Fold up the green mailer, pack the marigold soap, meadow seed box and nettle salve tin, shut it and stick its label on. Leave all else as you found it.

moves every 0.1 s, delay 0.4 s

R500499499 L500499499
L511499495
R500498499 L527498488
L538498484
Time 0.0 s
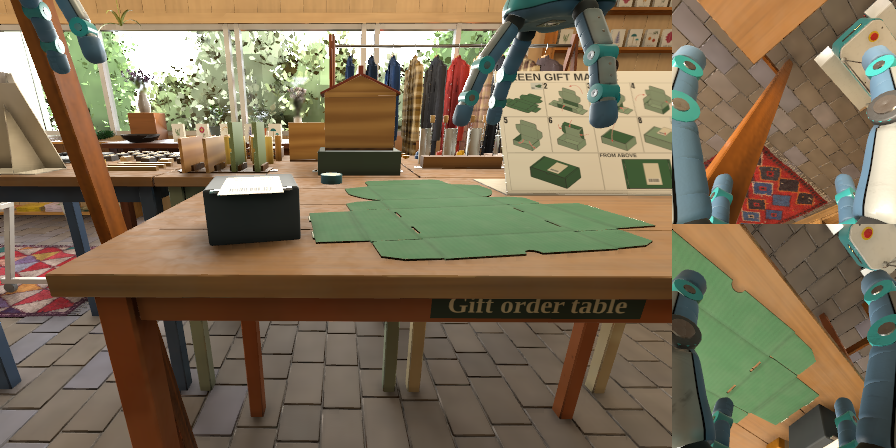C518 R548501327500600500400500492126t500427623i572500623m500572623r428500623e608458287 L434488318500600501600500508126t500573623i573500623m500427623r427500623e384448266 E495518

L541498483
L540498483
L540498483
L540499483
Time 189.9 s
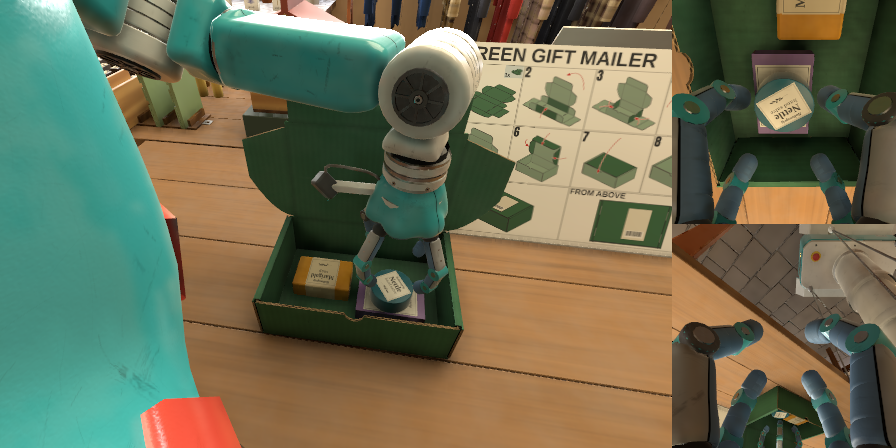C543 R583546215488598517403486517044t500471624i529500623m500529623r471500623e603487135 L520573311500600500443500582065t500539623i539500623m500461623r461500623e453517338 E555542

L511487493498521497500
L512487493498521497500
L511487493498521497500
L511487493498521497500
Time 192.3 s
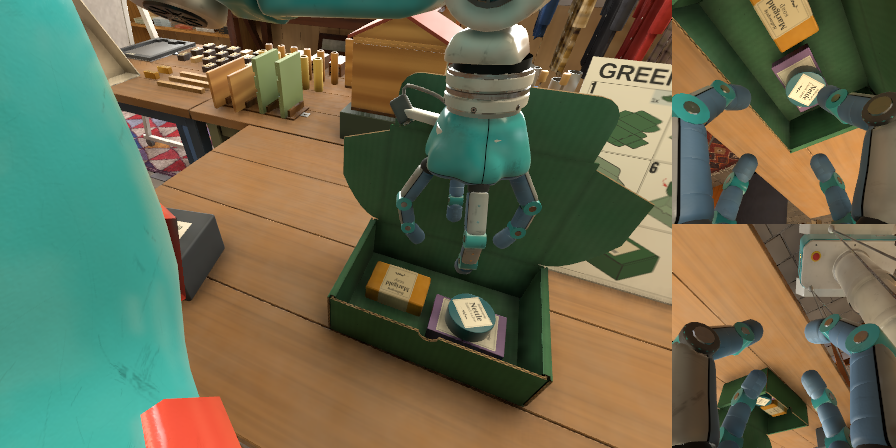C543 R583546215488598517403486517044t500471624i529500623m500529623r471500623e601487132 L533557303508599489519510598065t500539623i539500623m500461623r461500623e468506344 E555542

B498521567
B497523563
B497526558
B497528554
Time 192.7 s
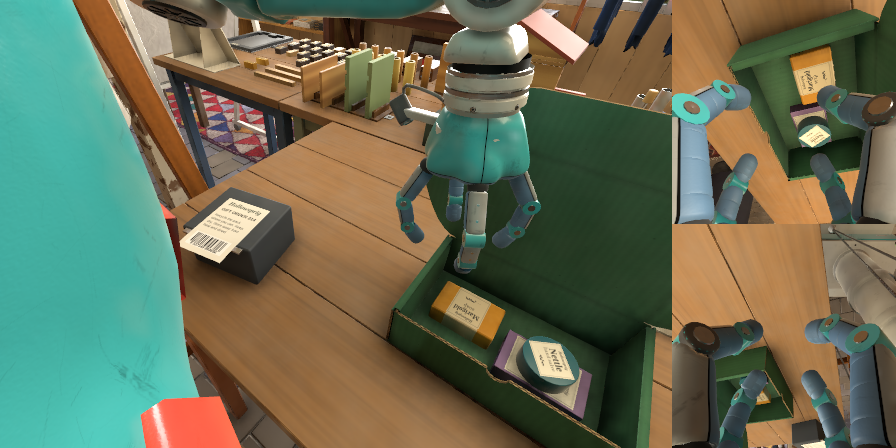C543 R583546215488598517403486517044t500471624i529500623m500529623r471500623e601487133 L533557303508599489519510598065t500539623i539500623m500461623r461500623e467506344 E555542

B497530542
B497531532
L500498499 B496533525
B496534517
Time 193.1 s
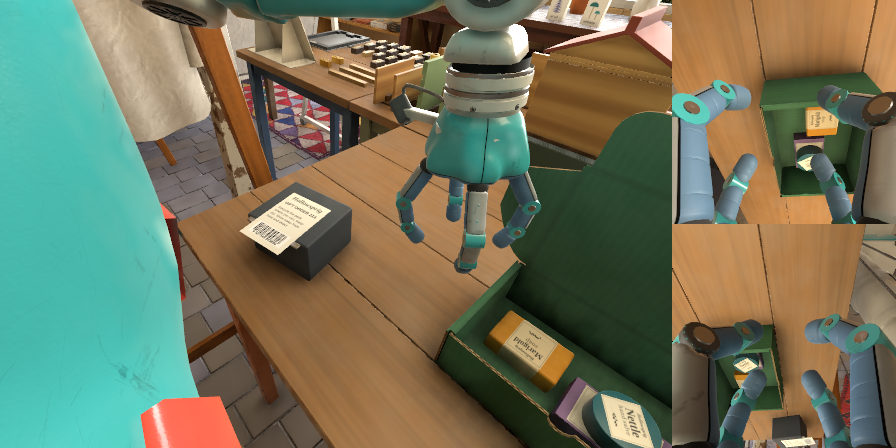C543 R583546215488598517403486517044t500471624i529500623m500529623r471500623e601487133 L533557303508599489519510598065t500539623i539500623m500461623r461500623e467506344 E555542

R498498498
hold
hold
hold
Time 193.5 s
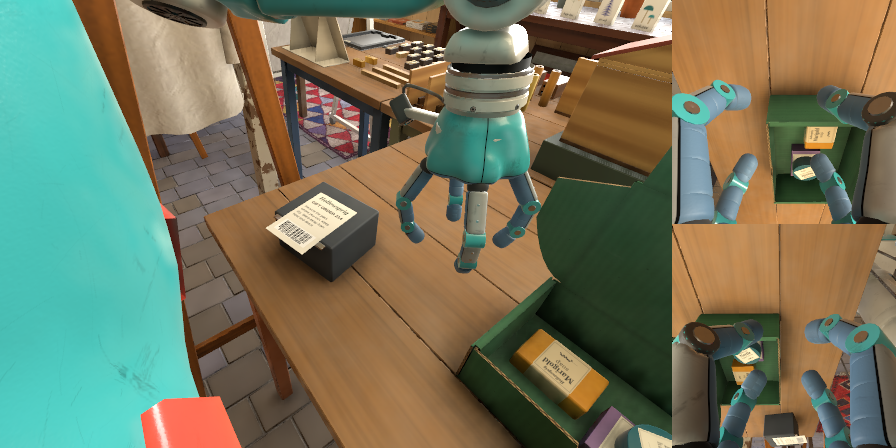C543 R583547215488598516403485517044t500471624i529500623m500529623r471500623e603487135 L533557303508599489519510598065t500539623i539500623m500461623r461500623e464506344 E555542

hold
hold
hold
L500499499
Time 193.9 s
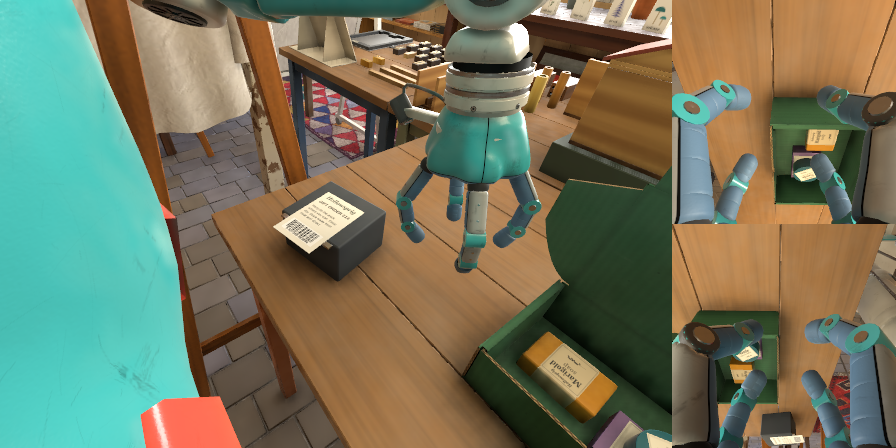C543 R583546215488598517403486517044t500471624i529500623m500529623r471500623e603487135 L533557303508599489519510598065t500539623i539500623m500461623r461500623e464506344 E555542

hold
hold
B500500500 E495500
E476499
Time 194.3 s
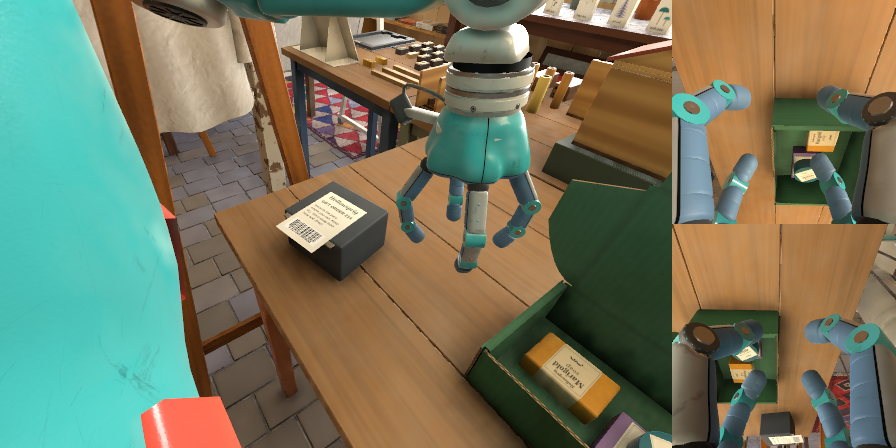C543 R583546215488598517403486517044t500471624i529500623m500529623r471500623e603487135 L533557303508599489519510598065t500539623i539500623m500461623r461500623e464506344 E555542

E445499
E411500
R500499498 E383500
E367500
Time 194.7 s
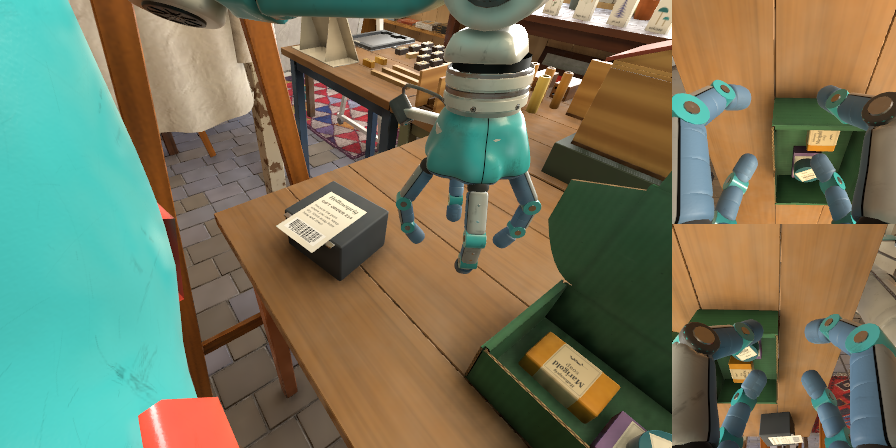C543 R583546216488598516402485516044t500471624i529500623m500529623r471500623e604487136 L532557304508599489518510598065t500539623i539500623m500461623r461500623e463506343 E554542

L500499499 E365500
E378500
E405500
L500498500 E441500
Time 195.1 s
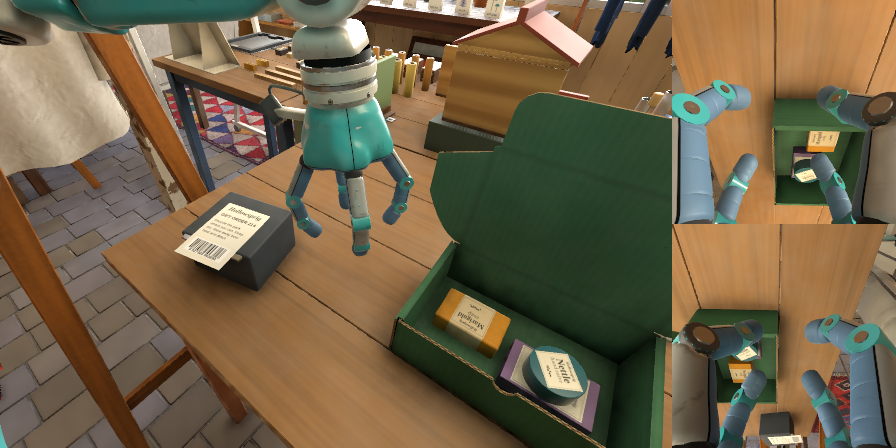C543 R580546247483598511403486479044t500471624i529500623m500529623r471500623e629487181 L500557310512599493480510597065t500539623i539500623m500461623r461500623e421506321 E533542

hold
hold
L500499499
hold
